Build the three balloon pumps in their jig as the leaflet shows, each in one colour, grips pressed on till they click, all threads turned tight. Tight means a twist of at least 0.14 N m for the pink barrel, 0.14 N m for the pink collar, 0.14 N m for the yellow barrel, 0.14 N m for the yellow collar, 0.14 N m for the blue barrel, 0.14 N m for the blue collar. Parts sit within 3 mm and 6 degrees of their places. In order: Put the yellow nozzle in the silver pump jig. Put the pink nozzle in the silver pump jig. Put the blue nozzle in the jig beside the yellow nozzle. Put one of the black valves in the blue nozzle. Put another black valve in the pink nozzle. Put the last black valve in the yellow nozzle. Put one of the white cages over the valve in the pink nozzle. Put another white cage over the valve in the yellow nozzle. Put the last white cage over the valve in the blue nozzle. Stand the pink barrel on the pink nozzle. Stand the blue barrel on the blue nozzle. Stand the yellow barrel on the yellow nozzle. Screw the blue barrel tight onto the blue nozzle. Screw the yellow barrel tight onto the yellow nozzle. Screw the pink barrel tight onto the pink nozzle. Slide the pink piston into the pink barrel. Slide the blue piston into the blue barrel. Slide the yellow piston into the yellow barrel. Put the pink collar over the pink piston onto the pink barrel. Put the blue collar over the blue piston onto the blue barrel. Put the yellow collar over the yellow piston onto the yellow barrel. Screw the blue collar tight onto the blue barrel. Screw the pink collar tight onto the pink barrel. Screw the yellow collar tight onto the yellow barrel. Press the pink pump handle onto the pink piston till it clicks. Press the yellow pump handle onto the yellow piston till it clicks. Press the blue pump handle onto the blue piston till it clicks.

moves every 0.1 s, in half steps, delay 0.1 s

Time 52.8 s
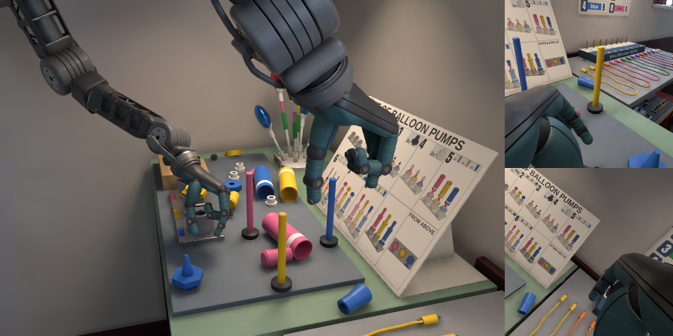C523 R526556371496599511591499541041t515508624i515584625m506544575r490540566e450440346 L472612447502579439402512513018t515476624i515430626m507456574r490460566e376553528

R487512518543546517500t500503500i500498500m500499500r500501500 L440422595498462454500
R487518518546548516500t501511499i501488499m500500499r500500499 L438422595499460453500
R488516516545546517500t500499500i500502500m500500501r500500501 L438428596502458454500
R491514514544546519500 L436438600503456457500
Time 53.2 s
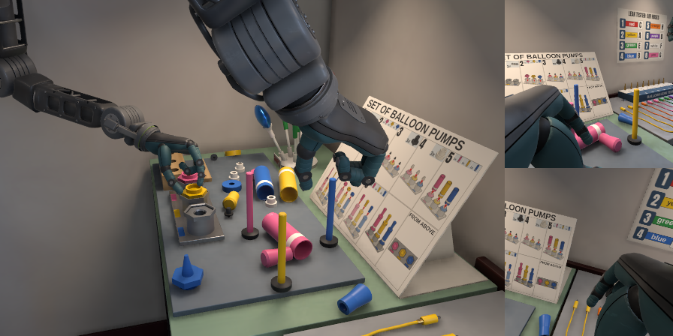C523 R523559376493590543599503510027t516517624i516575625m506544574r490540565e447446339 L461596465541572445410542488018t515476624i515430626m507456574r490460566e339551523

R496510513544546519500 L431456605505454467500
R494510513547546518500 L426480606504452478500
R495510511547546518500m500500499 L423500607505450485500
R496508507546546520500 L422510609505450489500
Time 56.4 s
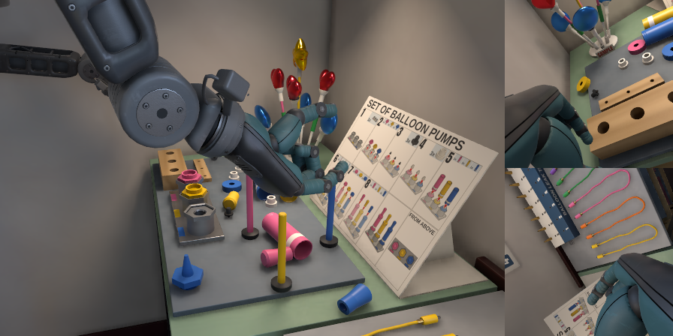C523 R523544374579489560524596486036t515512625i515581625m506544574r490540566e443447335 L417601558501600499410500456018t515476624i515430626m507456574r490460566e308533529

R500476500
R500492500
hold
hold
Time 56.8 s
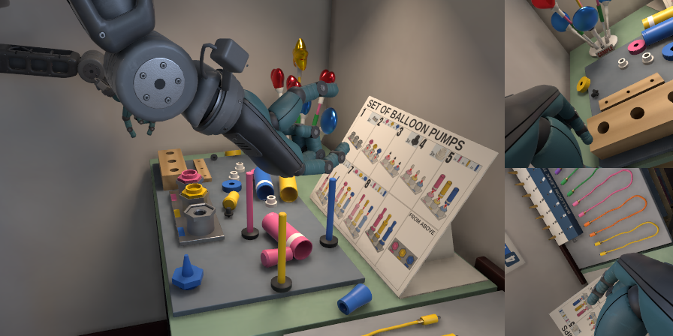C523 R523540374579489561525596486036t515512625i515581625m506544574r490540566e441441336 L417601558500600499410500456018t515476624i515430626m507456574r490460566e308533529

hold
hold
R501502498502502501500
R500504496505504503500
R498508495509508504500
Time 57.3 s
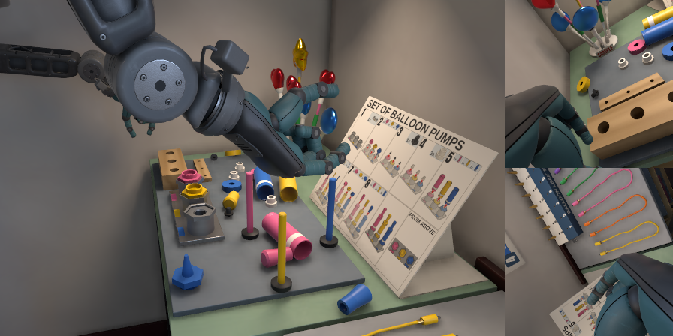C523 R523540374579488560524596487036t515512625i515581625m506544574r490540566e441442336 L417601558500600499410500456018t515476624i515430626m507456574r490460566e308533529

R499512493515512505500
R500518491519518507500
R498522486523522507500
R496526485527524509500
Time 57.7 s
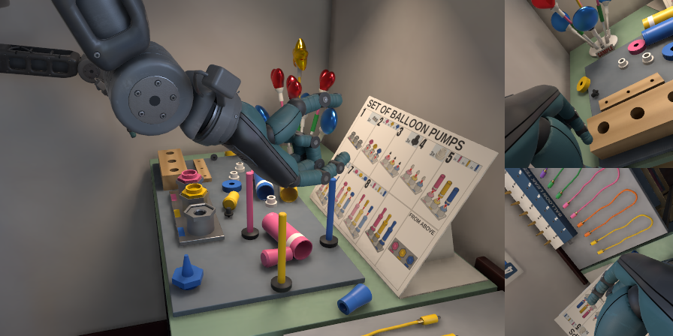C523 R523543372585485550519598495036t515512625i515581625m506544574r490540566e440445334 L417601558500600499410500456018t515476624i515430626m507456574r490460566e308533529

R495530482532526511500
R494536481536530513500e471554464
R492540480540534515500
R487546480543536517500
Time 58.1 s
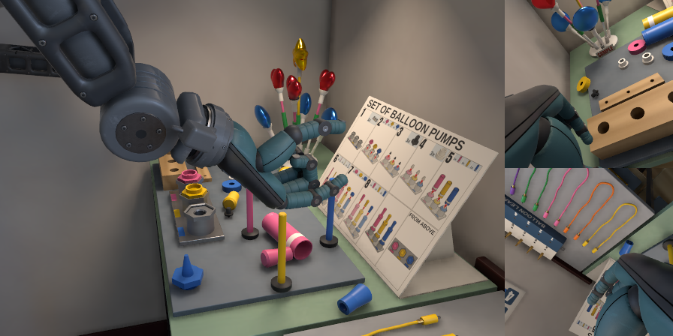C523 R522550366595483525512597519036t515512625i515581625m506544574r490540566e434457326 L417601558500600499410500456018t515476624i515430626m507456574r490460566e308533529

R485552481546538516500
R479556483549542517500
R476562486553544519500
R471564490557546519500
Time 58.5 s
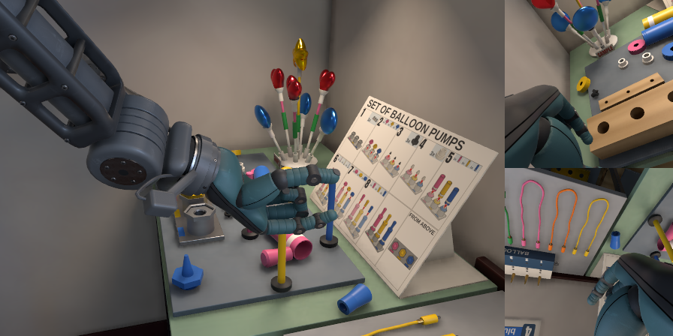C523 R519560362599490496510589544036t515512625i515581625m506544574r490540566e428468321 L417601558500600499410500456018t515476624i515430626m507456574r490460566e308533529

R468570493559546520500
R464572500561548521500
R462574506565548523500
R455576514567550522500e437590505
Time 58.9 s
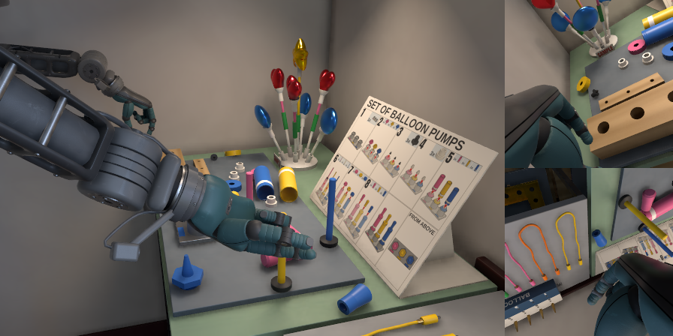C523 R512576359592513464520566573036t515512625i515581625m506544574r490540566e418486318 L417601558500600499410500456018t515476624i515430626m507456574r490460566e308533529

R452576521567550522500e431594513
R448576528567552522500e430594521
R451570536568552520500e434588530
R452568543568552520500e433584536
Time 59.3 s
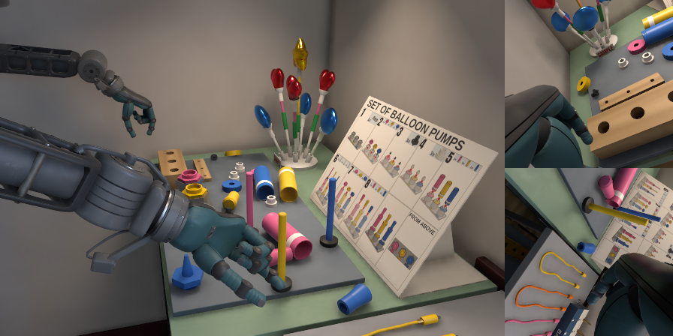C523 R499595364568551447546527585036t515512625i515581625m506544574r490540566e401508322 L417601558500600499410500456018t515476624i515430626m507456574r490460566e308533529

R450564552570550521500e434580544
R451558559568550520500e433574550
R454552562566550519500e435570555
R458546564565550518500e440564560
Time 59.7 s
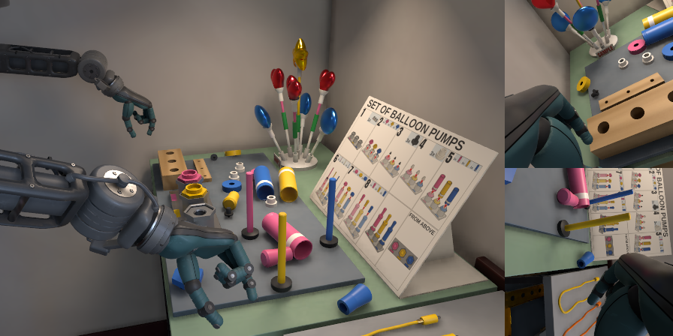C523 R488608376541582460573497569036t515512625i515581625m506544574r490540566e388524332 L417601558500600499410500456018t515476624i515430626m507456574r490460566e308533529

R461540566565548518500e443558563
R463534567563546517500e443552566
R468528567558544517500e447546568
R470522566555542516500
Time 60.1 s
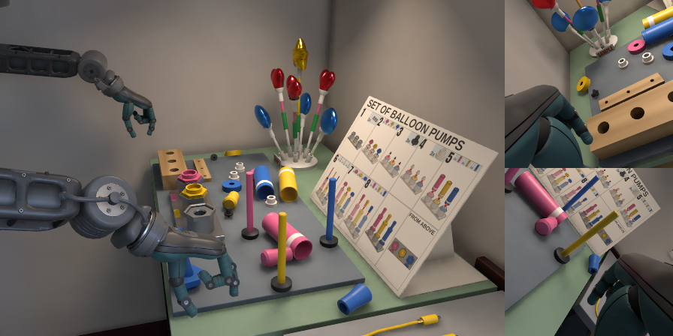C523 R480616389523596486590484540036t515512625i515581625m506544574r490540566e379533342 L417601558501600499410500456018t515476624i515430626m507456574r490460566e308533529

R477514562551540514500
R478512558549538513500
R483510554545536513500
R485508548541532511500
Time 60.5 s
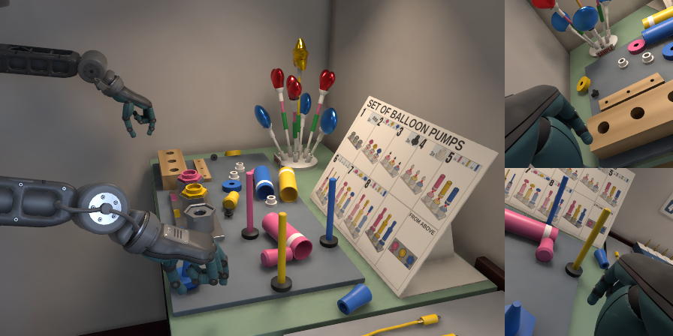C523 R475620404513597520599486503036t515512625i515581625m506544574r490540566e369541358 L417601558500600499410500456018t515476624i515430626m507456574r490460566e308533529

R489504546538528509500e473516556
R490500539531526509500
R492500534528522507500
R493500528523518507500
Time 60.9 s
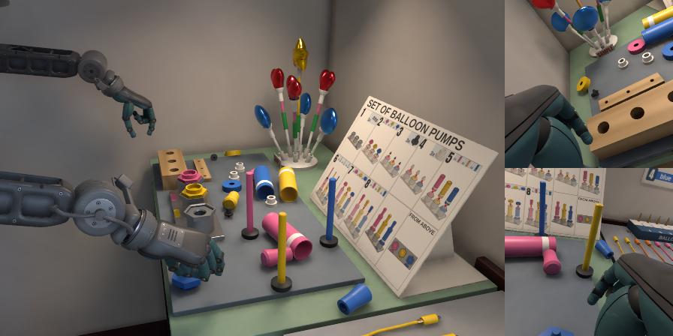C523 R472620414513591540598494482036t515512625i515581625m506544574r490540566e364544368 L417601558500600499410500456018t515476624i515430626m507456574r490460566e308533529

R496500518518514504500
R497498514512510503500
R497500510508506502500
R500500504
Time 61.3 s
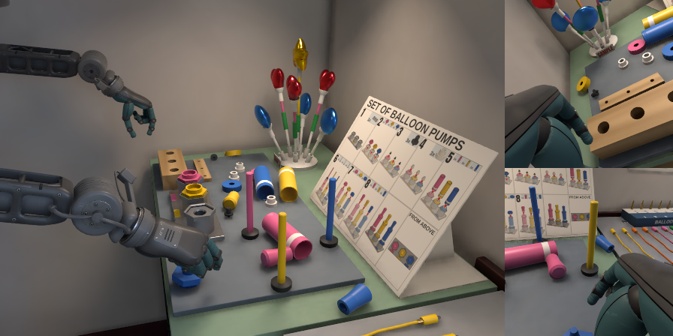C523 R472620417514587547597499475036t515512625i515581625m506544574r490540566e363544372 L417601558500600499410500456018t515476624i515430626m507456574r490460566e308533529

hold
hold
hold
hold
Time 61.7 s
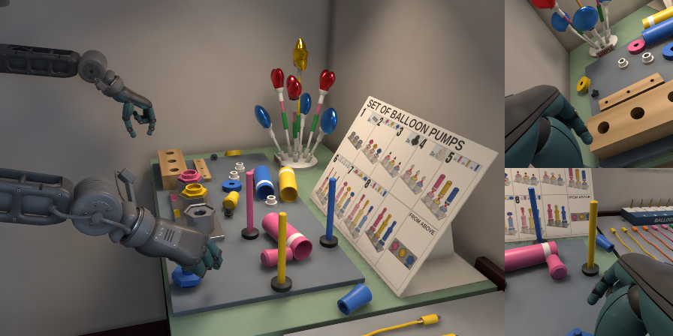C523 R472620418514587548597499474036t515512625i515581625m506544574r490540566e362544372 L417601558500600499410500456018t515476624i515430626m507456574r490460566e308533529

R499476497504496500500t500503500i500498500
R498454499510490498500t500511500i500495500
R495450497520480496500t500510500e525468403
R492462498529472496500t500504500i500495500
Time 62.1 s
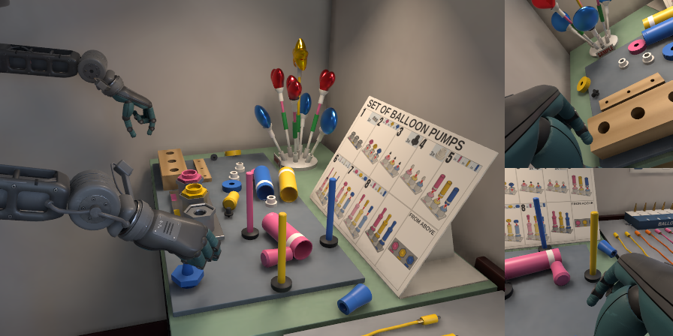C523 R471613418512583554598499481026t515520625i515577625m506544574r490540566e364541362 L417601558500600499410500456018t515476624i515430626m507456574r490460566e308533529

R492470498531470495500t500502500i500495500
R493472497530470497500t500499500i500498500
R493474501530472501500t501511498i501490498m500500499r500500499
R493476501530472503500t500503500i500497500m500500501
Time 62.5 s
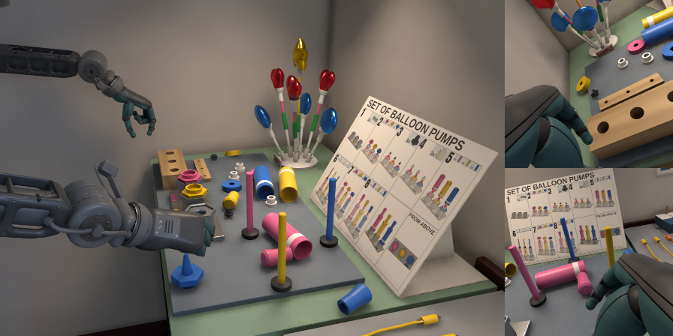C523 R470607418502572570600499498023t515521625i515573625m506544574r490540566e379531340 L417601558500600499410500456018t515476624i515430626m507456574r490460566e308533529

R495478496528474502500t501514497i501486497m500500499r500500498e665406436
R496480489525476503500t499496501i499503501m500500501r500500501e629426467
R493482492522478504500r500500501e586452488
R493496496516482503500t499492501e550482502
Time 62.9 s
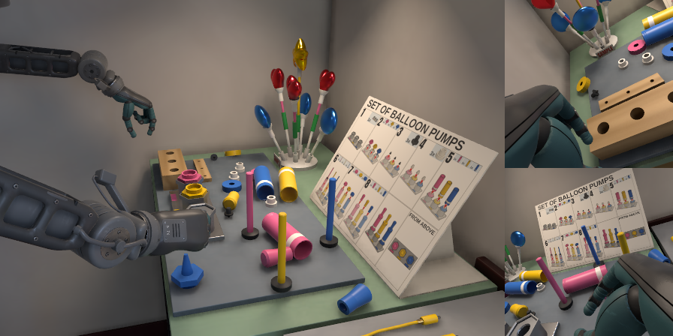C523 R469601417487556582599499516015t515526624i515569625m506544574r490540566e413512326 L417601558501600499410500456018t515476624i515430626m507456574r490460566e308533529

R496514500510488503500
R498520504505494503500
hold
R500502500
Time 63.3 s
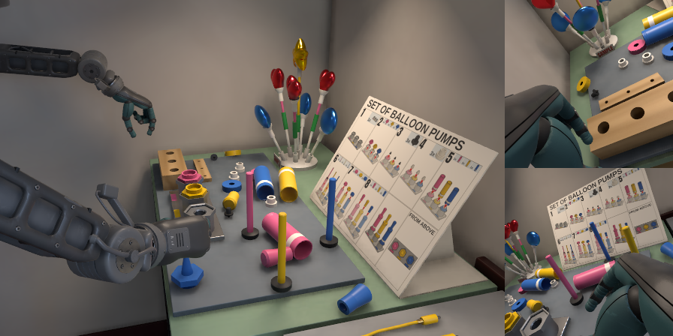C523 R468603417482552584598499521020t515523624i515571625m506544575r490540566e416513327 L417601558500600499410500456018t515476624i515430626m507456574r490460566e308533529

hold
hold
R499518502t500501500i500499500
R498536504t501507499i501493499m500500499r500500499
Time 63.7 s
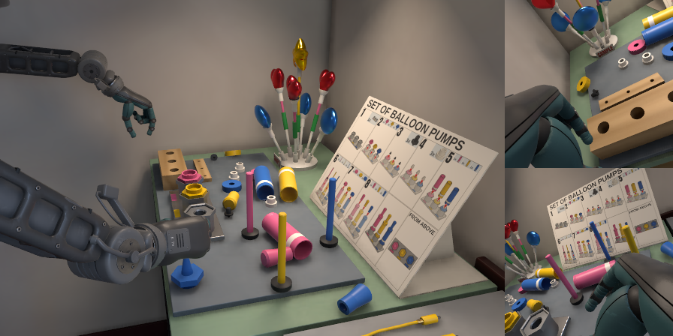C523 R468604417482552583598499521019t515523624i515571625m506544575r490540566e416514328 L417601558501600499410500456018t515476624i515430626m507456574r490460566e308533529

R497550505500498500500t500501500i500499500m499500500r500499500
R499554506t501507499i501493499m500500499r500500499
R500554504498500499500t499498501i499502501m500500501r500500501
R501548503i499502500
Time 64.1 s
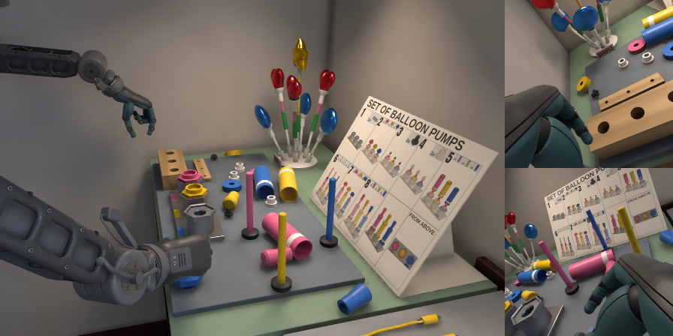C523 R468614418481552583597499522012t516528624i516566625m506544574r490540566e417519332 L417601558500600499410500456018t515476624i515430626m507456574r490460566e308533529

R499540502
R500534500t500498500
R500526500500500500500i500501500m500500499
R500520500
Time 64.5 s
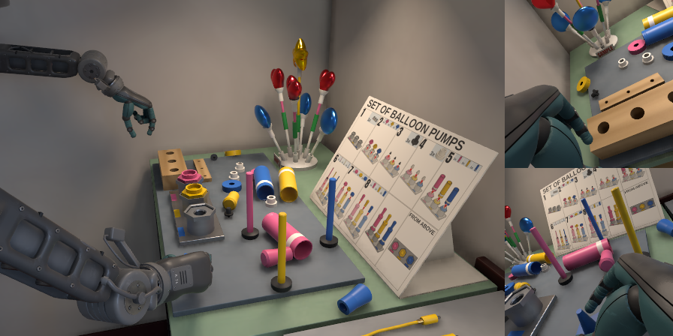C523 R468622418482552583598499522017t515524625i515569625m506544575r490540567e417525336 L417601558500600499410500456018t515476624i515430626m507456574r490460566e308533529

hold
R500504500
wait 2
Rt500505500i500496500
hold
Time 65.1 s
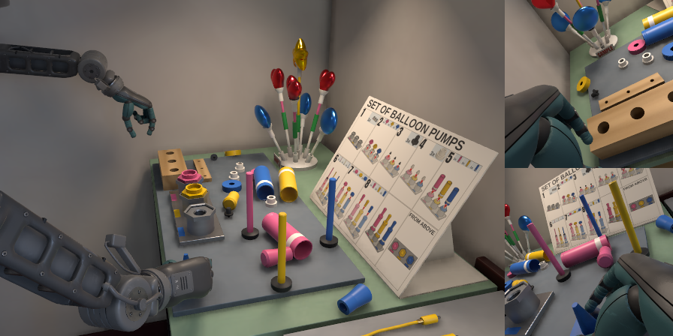C523 R468624418482552583598499522016t515525624i515568625m506544574r490540567e417527338 L417601558500600499410500456018t515476624i515430626m507456574r490460566e308533529

Rt500505500i500496500
Rt500505500i500496500
Rt500504500i500496500
Rt500504500i500495500
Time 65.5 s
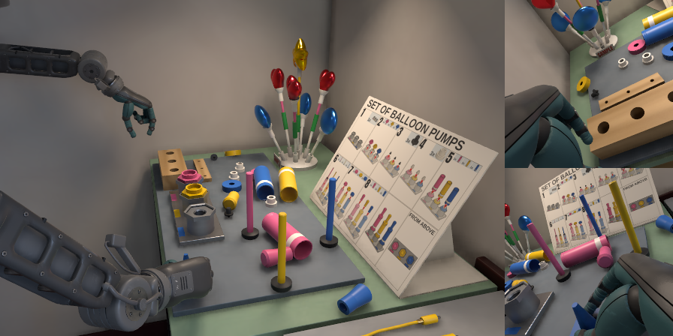C523 R468624418482552583598499522008t515531624i515564625m506544574r490540567e417527338 L417601558500600499410500456018t515476624i515430626m507456574r490460566e308533529

Rt500505500i500499500
Rt501505498i501495498r500500499
Rt501510496i502489496m500500497r500500497
Rt501514495i502484495
R500490500m500500497r500500497
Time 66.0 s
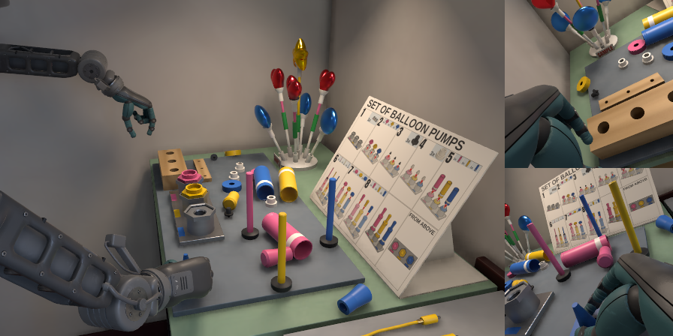C523 R468624418482552583598499522005t515533624i516562625m506544572r490540565e417527338 L417601558500600499410500456018t515476624i515430626m507456574r490460566e308533529

R500470500t501515495m500500497r500500497
R502452501492500498500t502515495m500500497r500500497
R505442504480500495500m500500497r500500497
R507448512467500491500t502516495i503485495m500500497r500501497
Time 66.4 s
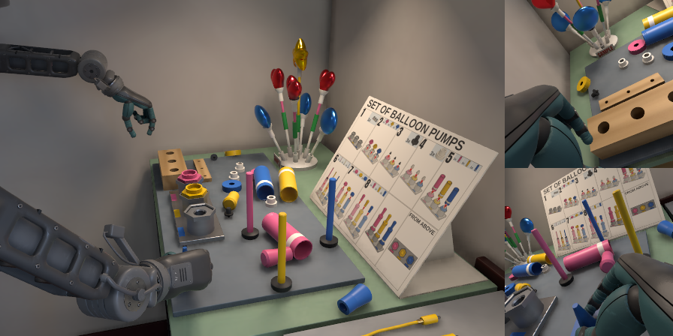C523 R468619418482554582598499522004t515533624i515561625m506544569r490540561e417523335 L417601558501600499410500456018t515476624i515430626m507456574r490460566e308533529

R507468521452500488500m500500497r500501497
R505486527443498485500m500500497r500501497
R503494526438498485500i502485494m500500497r500501498e407558531
R507498521436500485500
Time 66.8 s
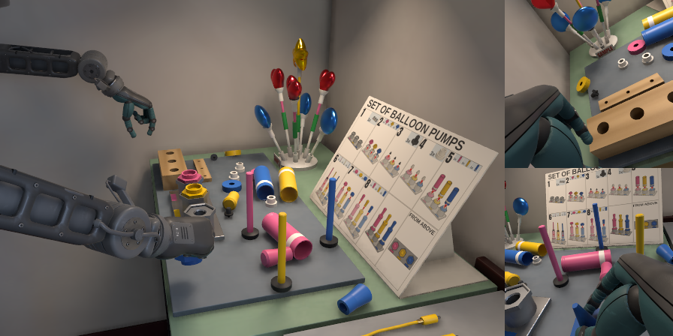C523 R469612422487581558597499524004t515533624i517561625m507544565r490541557e402525333 L417601558501600499410500456018t515476624i515430626m507456574r490460566e308533529

R513498520435502482500
R513498524435500484500m500501499r500501499
R509498527435500484500
R510498529435500484500
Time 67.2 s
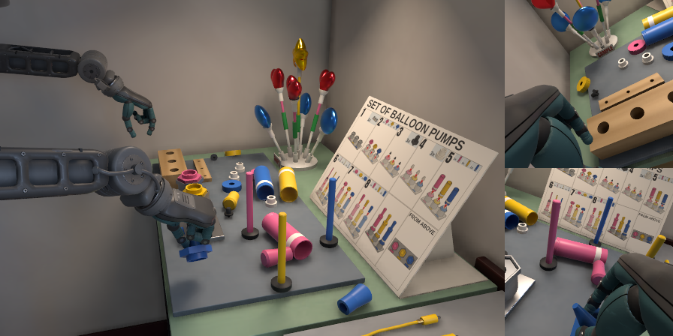C523 R470613424495597522597500525004t515533624i516561625m507544563r490542556e394535342 L417601558500600499410500456018t515476624i515430626m507456574r490460566e308533529

R507502530435500482500e513556587
R509502531437500483500
R508504529441498485500
R507506526448498488500
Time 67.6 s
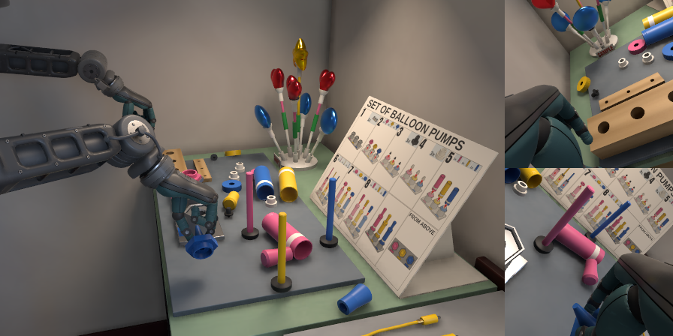C523 R473613428507596473597500525005t515533624i516561625m507545563r490543556e396548363 L417601558500600499410500456018t515476624i515430626m507456574r490460566e308533529

R505510522456500490500
R504516515469500491500
R503528508483500494500
R500530500492498498500
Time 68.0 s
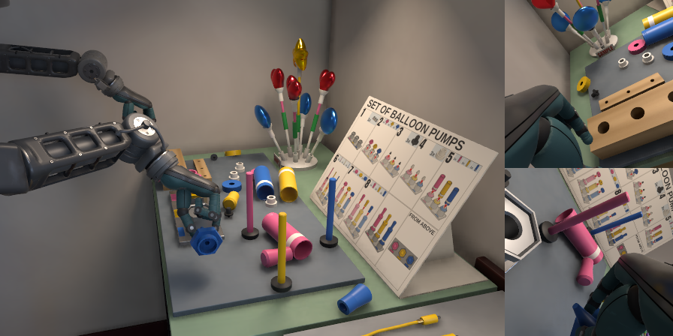C523 R474614431513585449597500526005t515533624i516561625m507545563r490543556e399552373 L417601558500600499410500456018t515476624i515430626m507456574r490460566e308533529

R500518500t503516495
hold
hold
hold
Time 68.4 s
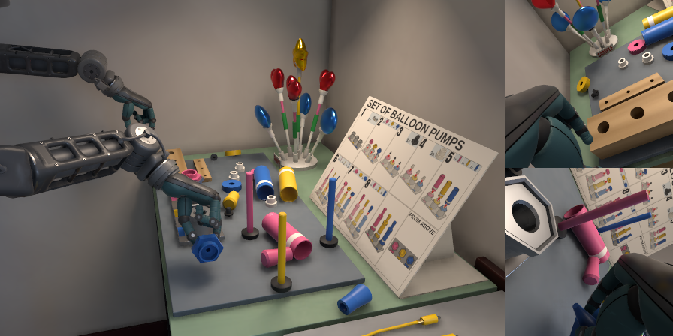C523 R474618431514583446596501527005t515533624i516561625m507545563r490543556e399552375 L417601558500600499410500456018t515476624i515430626m507456574r490460566e308533529

R499514497498504499500
R498526495496508498500
R497530496
R498526499499504497500
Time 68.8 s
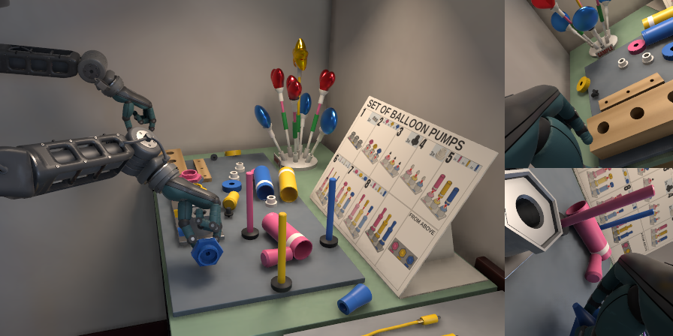C523 R474621431513582445597500524005t515533624i516561625m507545563r490543556e399553376 L417601558500600499410500456018t515476624i515430626m507456574r490460566e308533529

R501522498
R500516500
R500508500
hold
